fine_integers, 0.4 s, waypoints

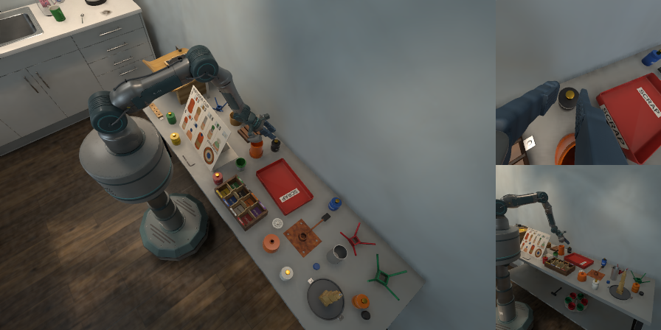R 592 -461 957, 34 -63 -70, -88 -48 0, 33. Base. Camera -246 -814 2090, 45 28 -85, 55 -84 2
59230,-46064,95685,22119,-13183,9360,3300,0,0,0

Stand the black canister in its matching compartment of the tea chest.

61059,-49098,90814,22260,-12928,9532,3300,-4,-4,1
